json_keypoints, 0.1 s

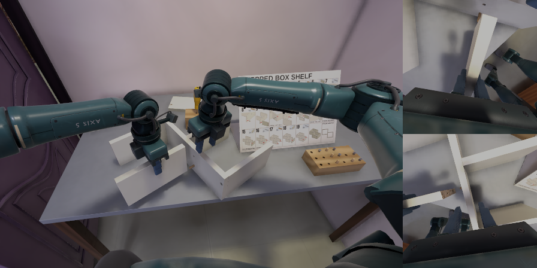R 472 -192 171, 16 4 -99, 26 -97 1, 40. L 475 -35 135, -1 1 -100, -96 -27 1, 18. Base. Head -22 42. Camera 107 -31 575, 69 -28 -67, -37 -93 0
{"right": {"points": [452.5, -196.7, 289.5, 464.3, -163.4, 171.0, 479.8, -221.0, 171.4]}, "left": {"points": [475.8, -36.1, 255.2, 456.5, -40.3, 135.3, 492.8, -30.2, 135.1]}, "base": [0.0, 0.0, 0.000], "head": [-0.382, 0.733]}

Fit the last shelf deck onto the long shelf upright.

{"right": {"points": [452.6, -196.8, 289.7, 464.5, -163.5, 171.2, 480.0, -221.1, 171.6]}, "left": {"points": [475.7, -36.1, 238.7, 464.9, -38.0, 118.8, 484.5, -32.5, 118.6]}, "base": [-0.1, -0.1, 0.000]}
